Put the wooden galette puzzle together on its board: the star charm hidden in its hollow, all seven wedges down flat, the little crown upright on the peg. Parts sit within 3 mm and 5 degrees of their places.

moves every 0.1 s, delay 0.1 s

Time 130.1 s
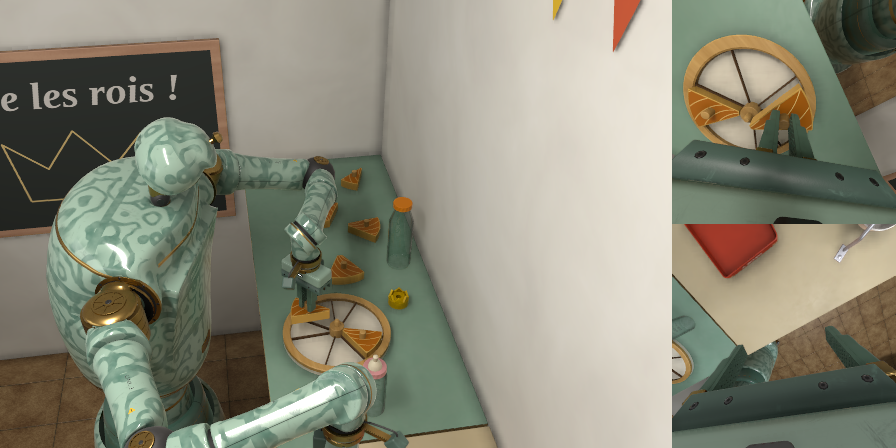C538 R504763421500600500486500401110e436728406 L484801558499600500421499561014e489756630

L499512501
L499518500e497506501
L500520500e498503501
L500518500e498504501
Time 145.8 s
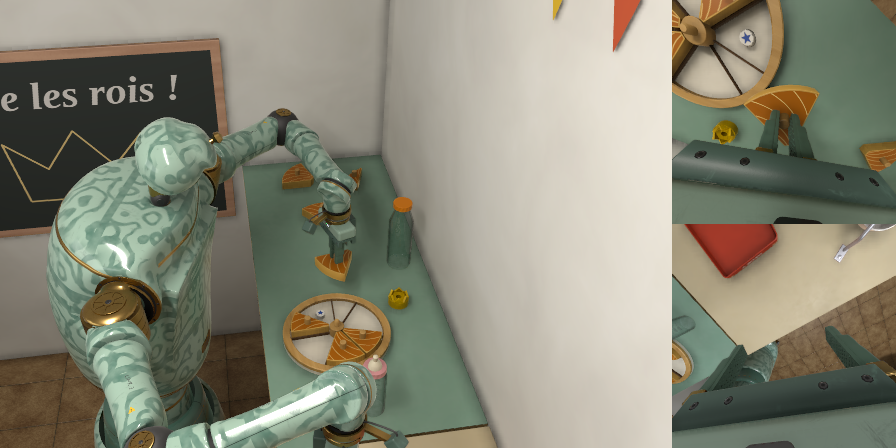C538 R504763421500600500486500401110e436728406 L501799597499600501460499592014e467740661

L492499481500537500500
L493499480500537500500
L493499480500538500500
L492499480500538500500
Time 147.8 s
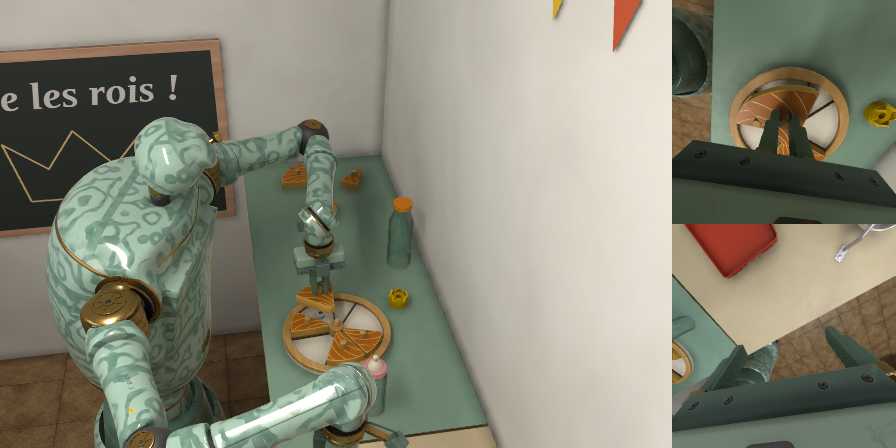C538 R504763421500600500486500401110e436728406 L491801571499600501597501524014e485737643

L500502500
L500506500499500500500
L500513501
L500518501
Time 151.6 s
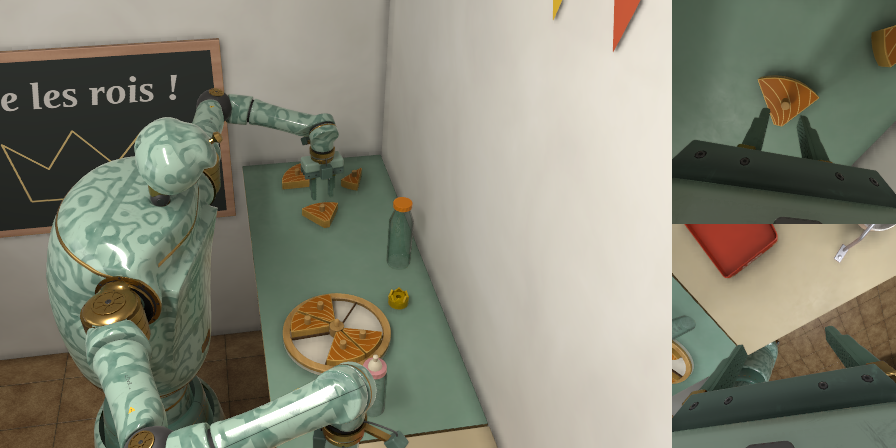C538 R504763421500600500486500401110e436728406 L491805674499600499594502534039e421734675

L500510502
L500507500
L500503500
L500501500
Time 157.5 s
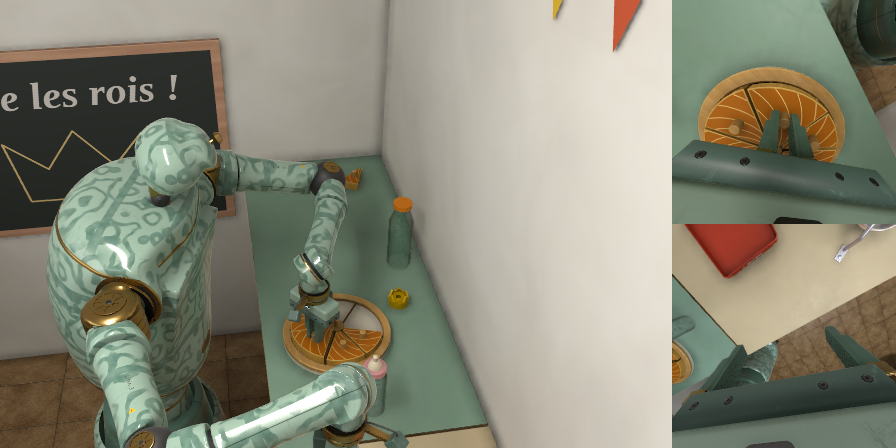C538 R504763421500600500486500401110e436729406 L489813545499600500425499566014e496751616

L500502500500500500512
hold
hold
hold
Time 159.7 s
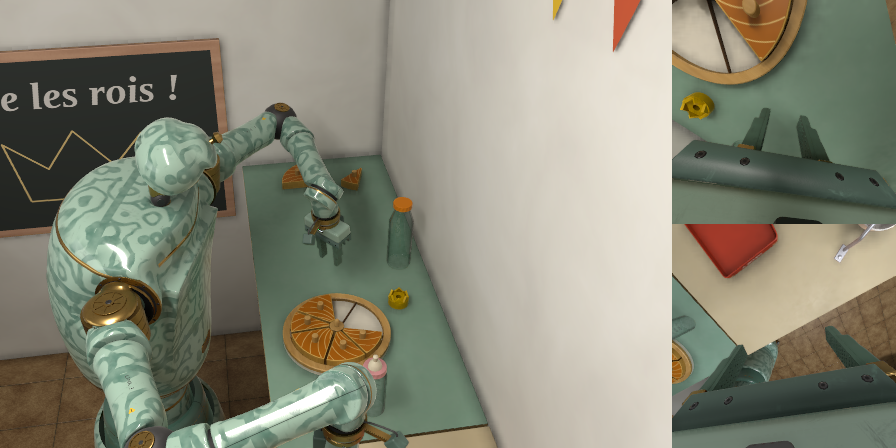C538 R504763421500600500486501401110e436729406 L498802605507599509425499566039e465737662

L509500561504500498500
L509500561503500498500
L509500561503500497500
L509499560504500497500
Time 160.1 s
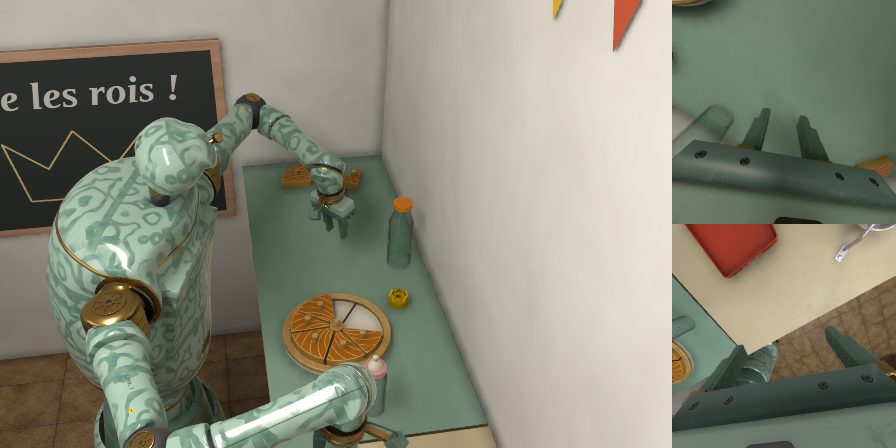C538 R504763421500600500486500401110e436729406 L502802632510599513425499566039e446735672

L509499560504499498500
L509500560504499498500
L509500561504500497500
Re499500500 L510499561503500497500e487502502
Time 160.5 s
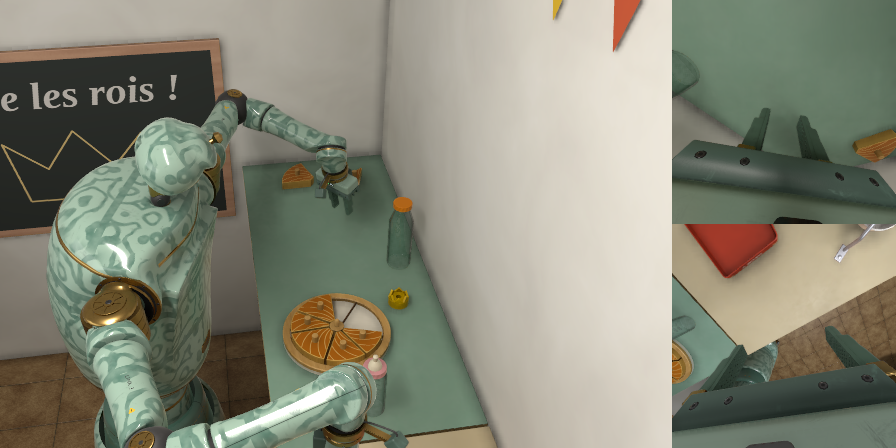C538 R504763421500600500486500401110e436729406 L506802658514597518424499565039e434734675

L509499560503500498500
L510499560504500497500
L509499560504500497500
L509499560503500497500
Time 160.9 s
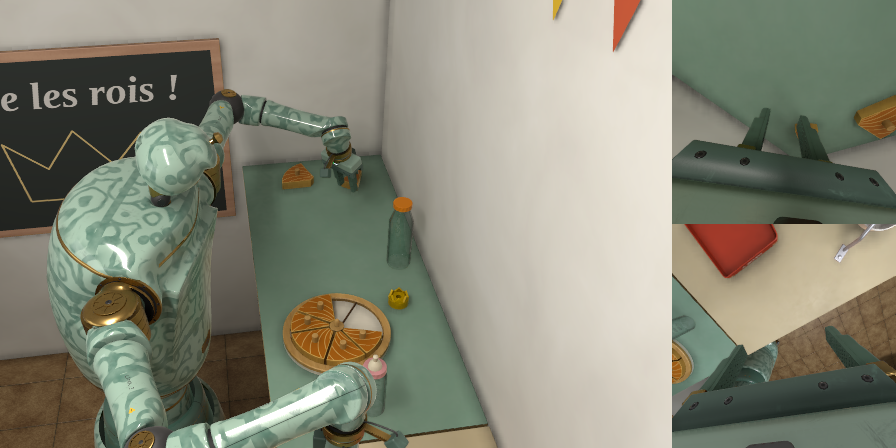C538 R504763421500600500486500401110e436728406 L510802685517596521424499565039e430734675

L509500559503500498500
L510500557504500498500
L509502550504499498500
L507504540503499498500
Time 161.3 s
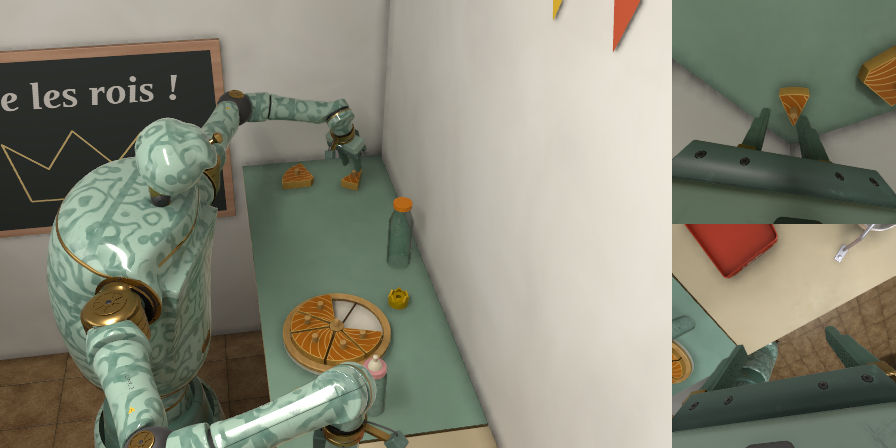C538 R504763421500600500486500401110e436728406 L514802710520595525424499565039e435734674

L504508526
L503512513
L502512504
L501510501
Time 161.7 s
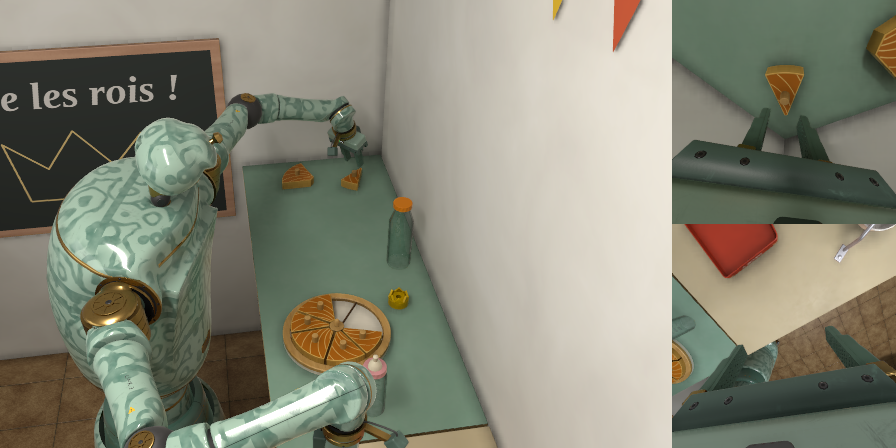C538 R504763421500600500486500401110e436728406 L516806720521594527424499565039e441736673

L500507499
L500503499
hold
L500500500
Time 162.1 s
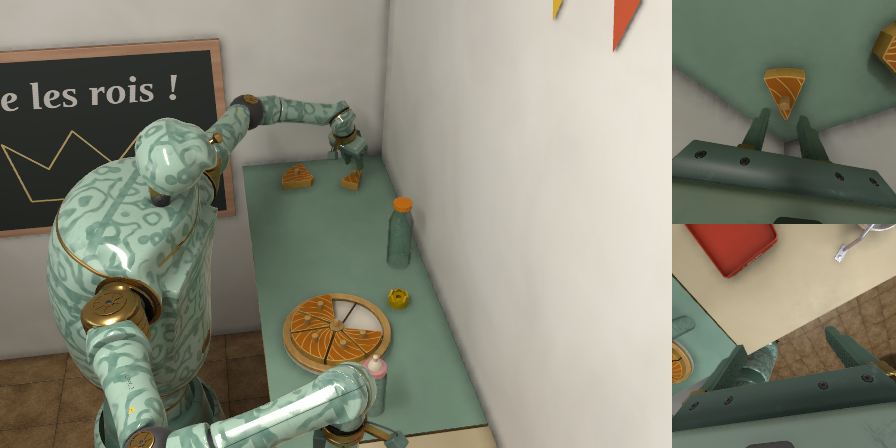C538 R504763421500600500486500401110e436728406 L516809720522594527424499565039e442736673

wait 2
L500505500500501499500
L501510500
L501514501
L501515501
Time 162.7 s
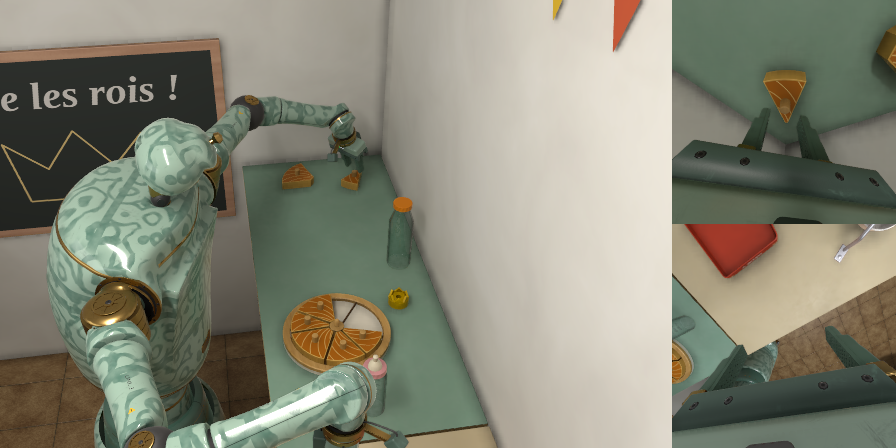C538 R504763421500600500486500401110e436728406 L516811720523594527424499566039e443737672

L501511500
L500505500500500500461
L499502500
hold
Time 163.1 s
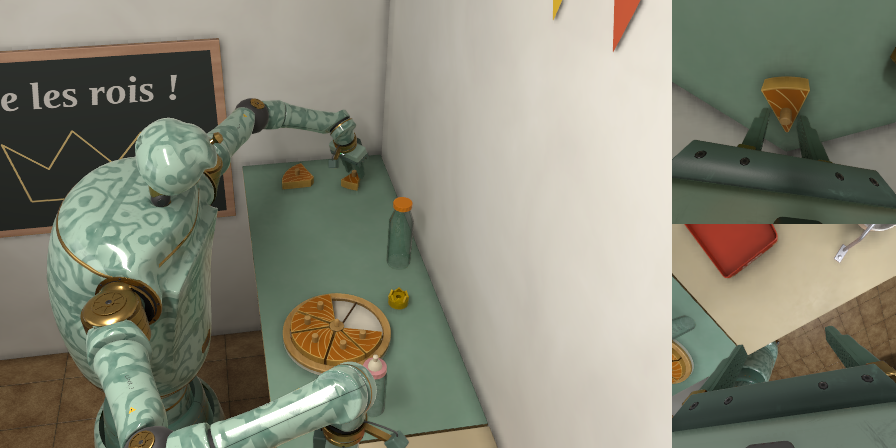C538 R504763421500600500486500401110e436728406 L517816720523594527424499565033e446738672

hold
hold
hold
L500495500
L500487500
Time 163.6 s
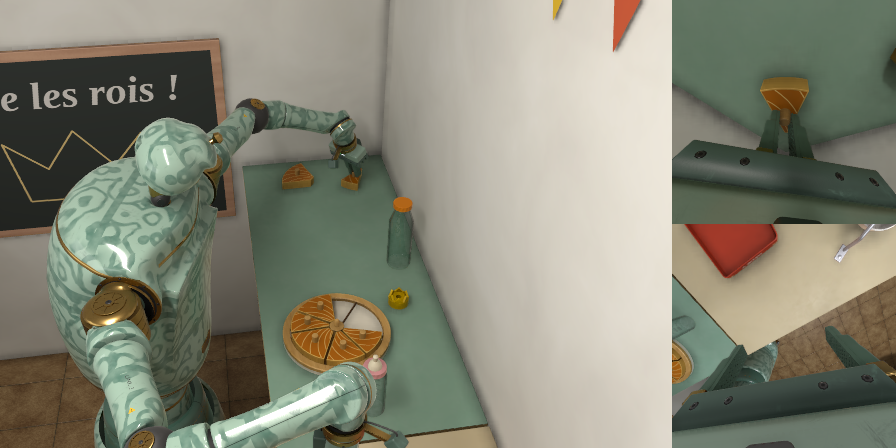C538 R504763421500600500486500401110e436728406 L517816720522594527424499565013e446738672

L499473498
L499461495500502499500
L499463484500509499500
L499473471500516500500
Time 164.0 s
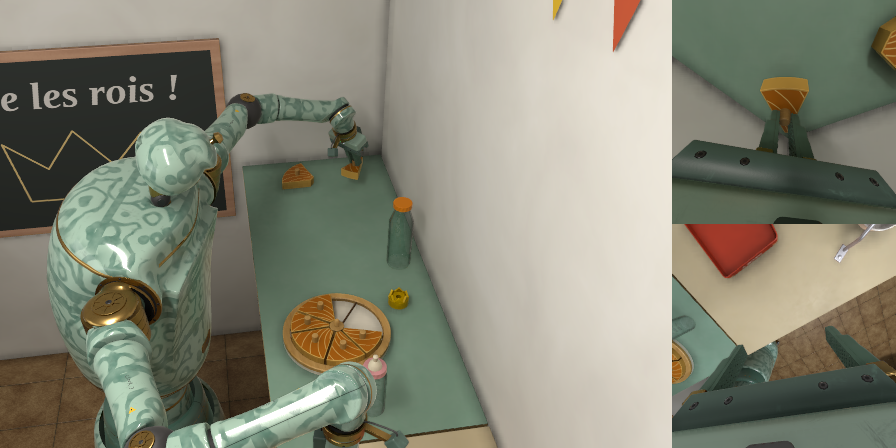C538 R504763421500600500486500401110e436728406 L517803718524593526427500568013e441736673

L498486456500525501500
L498496443500532501500
L497500435499535500500
L496501433499536501500e483501502
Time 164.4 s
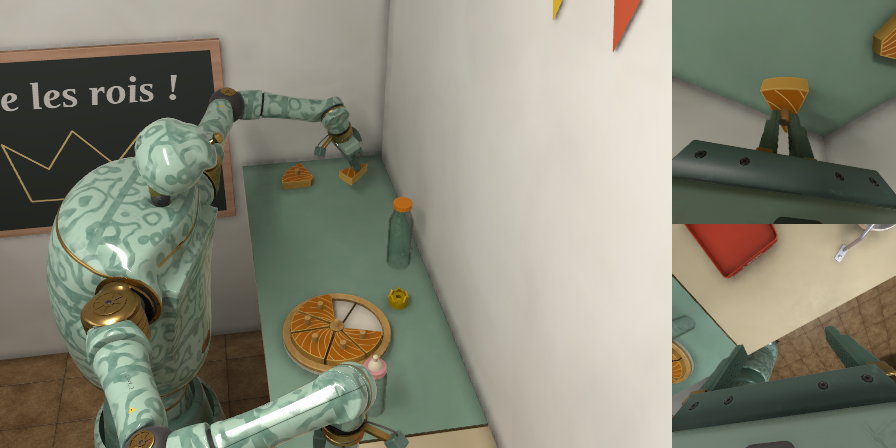C538 R504763421500600500486500401110e436728406 L516798697532593516459498591013e430733675

L496500432499537501500
L497500432499537501500
L496501432499537501500
L495501432499537501500
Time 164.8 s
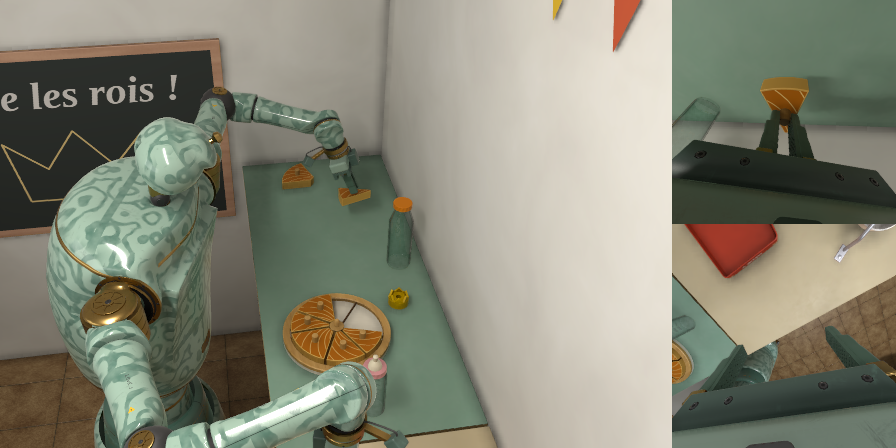C538 R504763421500600500486500401110e436728406 L514798668535594497513498599013e424733675

L494501432499537501500
L494501433499536501500
L493500433499536501500
L493500433499537501500
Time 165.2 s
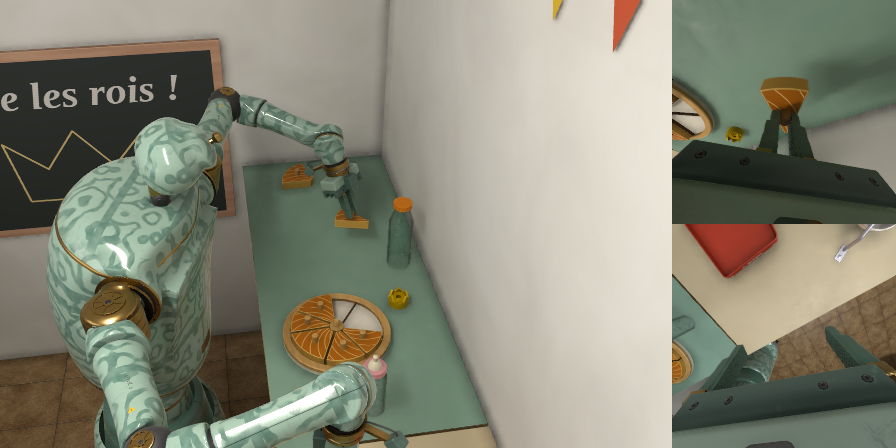C538 R504763421500600500486500401110e436728406 L512798639527594479563499577013e429732675

L493500433499537500500
L492501434499537501500
L492500435499536501500
L493500435499536500500e549505481
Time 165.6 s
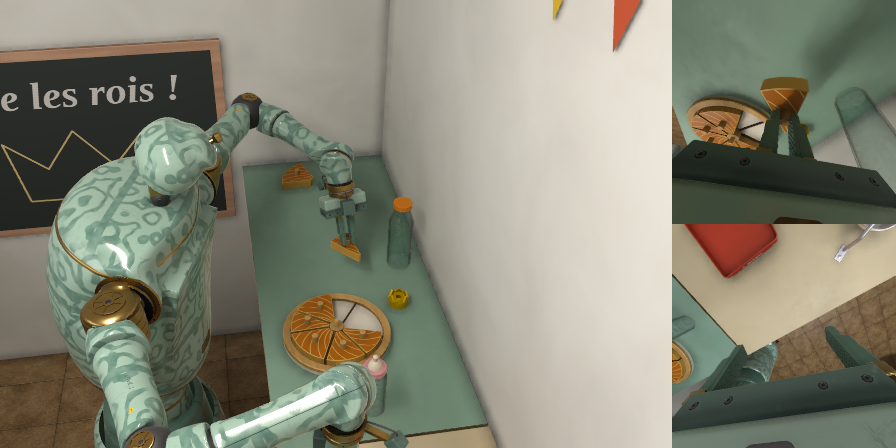C538 R504763421500600500486500401110e436728406 L509798610510594467595500531013e444735672

L492500437500536500500
L493499440500535500500
L493500448500530501500
L494501458500524500500
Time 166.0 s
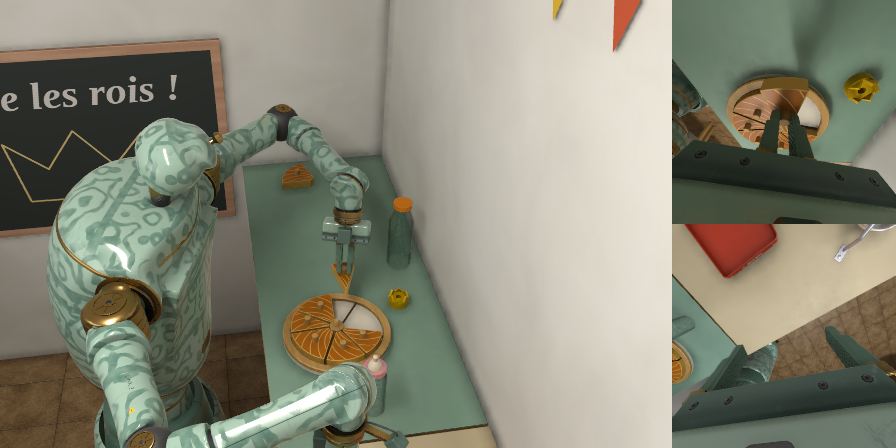C538 R504763421500600500486500401110e436728406 L506798583492594467598501478013e466737662

L496502474499515500500
L498503488499507500500
L499504496
L500503500
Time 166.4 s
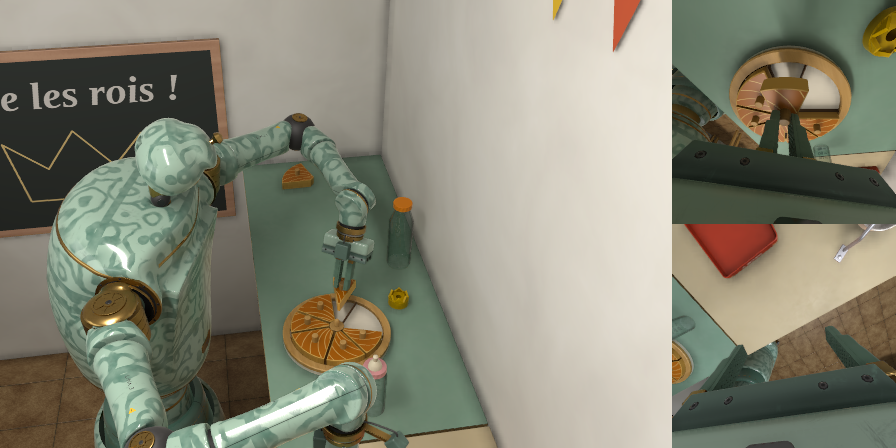C538 R504763421500600500486500401110e436728406 L504800573485594468591501459013e477739653

hold
L500500500
hold
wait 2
L499502501500500501500
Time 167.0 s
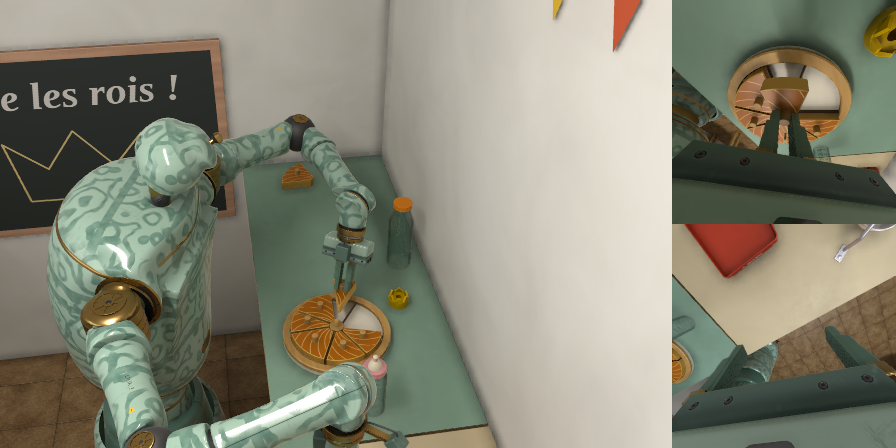C538 R504763421500600500486500401110e436728406 L505800573485594468591501459013e477739652

L498506500499500502500
L498513500
L499519500
L500520500
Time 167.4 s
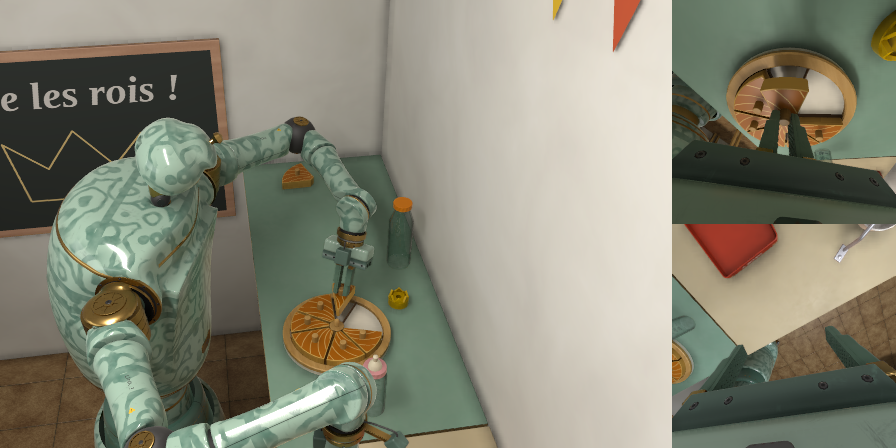C538 R504763421500600500486500401110e436728406 L504805573483593467591502459013e477741652

L500518500
L499513500
L499509500
L500504500
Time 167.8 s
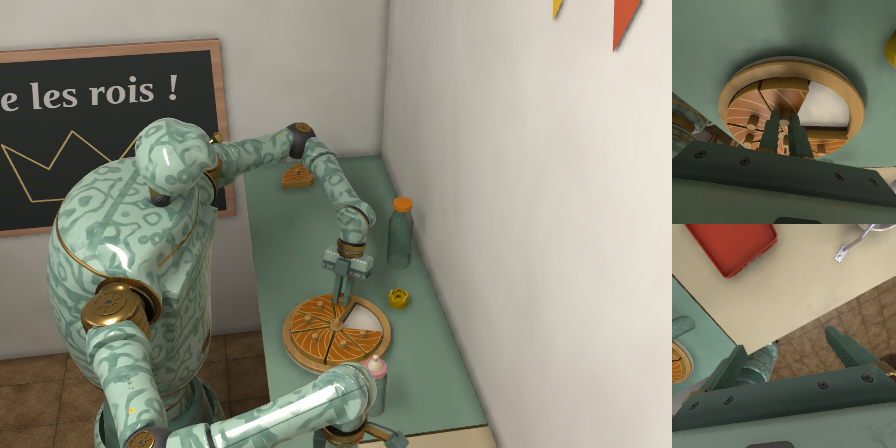C538 R504763421500600500486500401110e436728406 L504812572483593467591502459013e477744651

L500501501500500500512
L500501501
hold
hold
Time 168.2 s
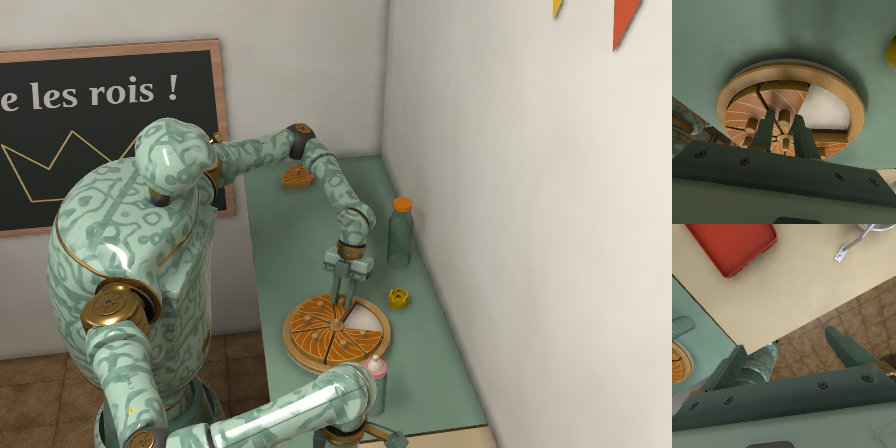C538 R504763421500600500486500401110e436728406 L504813573483593467591502459025e477745651

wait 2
L499494500
L499488500
L499478501
L499471504500499499500e497485505
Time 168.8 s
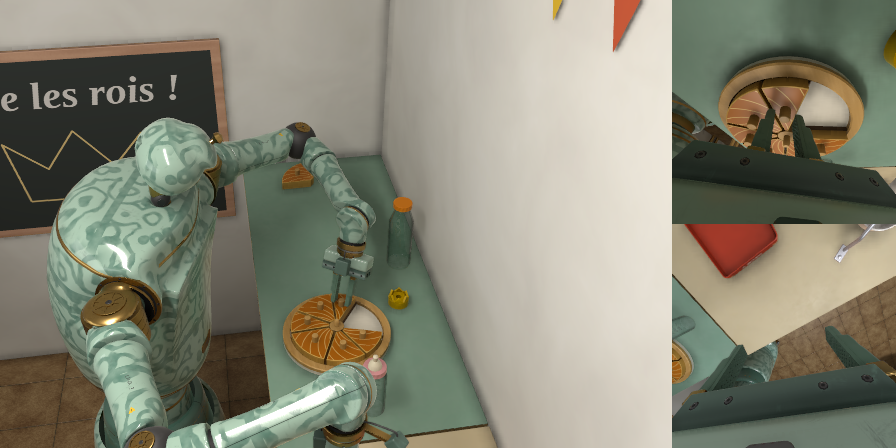C538 R504763421500600500486500401110e436728406 L504811573483593467591502459025e477744652

L497477515502496499500e490485512
L494488527503493499514
L492495541504490499500
L490499552505487499500
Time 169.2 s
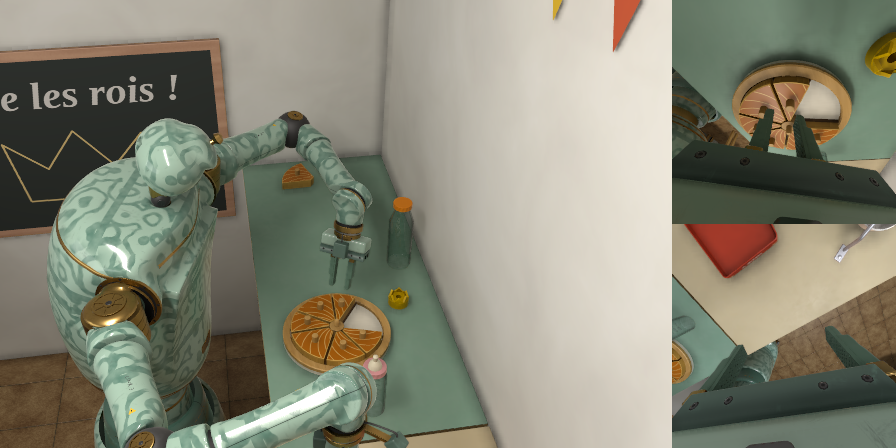C538 R504763421500600500486500401110e436729406 L503802579487594469593501465040e472739657

L488500557506486499500
L487500559507486499500
L487501560507486499500
L487501560507486500500
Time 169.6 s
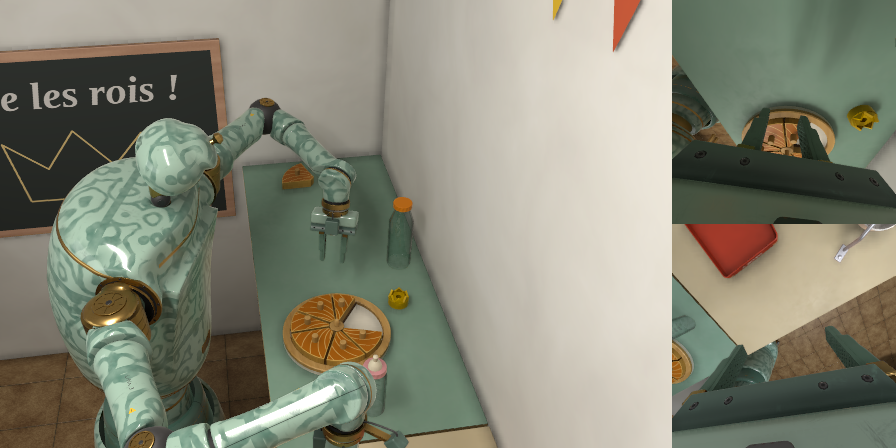C538 R504763421500600500486500401110e436729406 L498801603495597475599501485039e452736669

L487500560508485500500
L487500561508485501500
L487501561508485501500
L487501561507485501500e464498503
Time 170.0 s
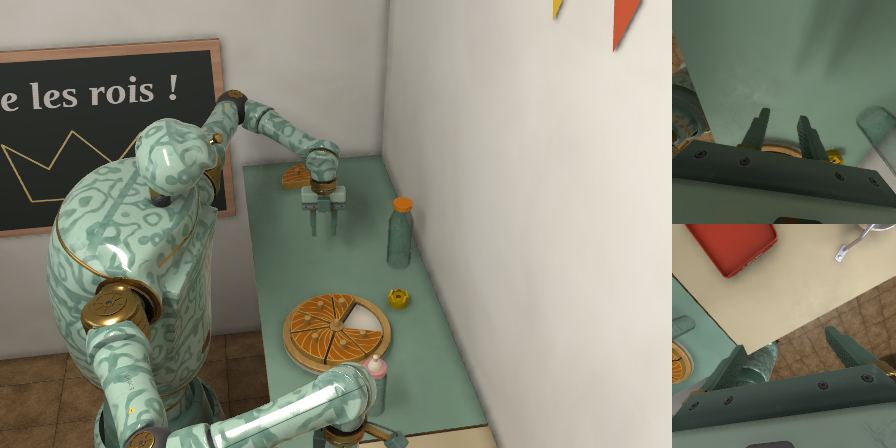C538 R504763421500600500486501401110e436729406 L492801630499599485600502508039e432734675

L487500561507486502500
L487500561507486502500
L486500561508485502500
L486500561507485503500e484497499
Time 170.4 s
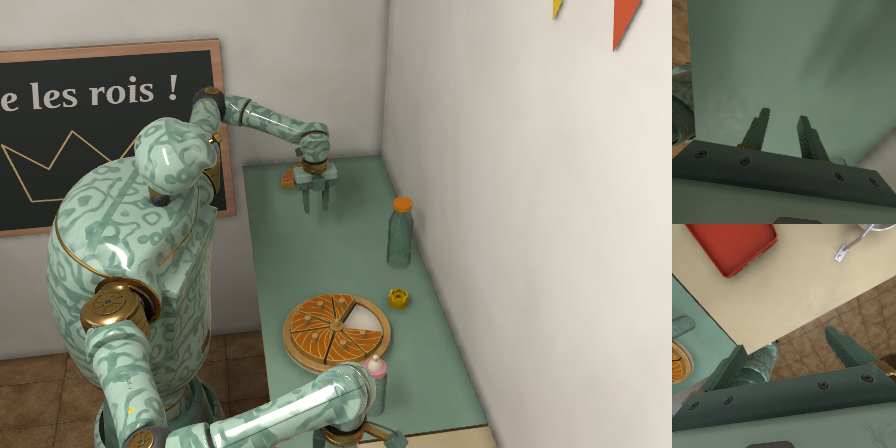C538 R504763421500600500486500401110e436728406 L487802656500600494595502530039e418732675

L486500561507485503500e490499499
L486500560507486503500e494498499
L486500561507486504500e500499500
L485499561507485504500
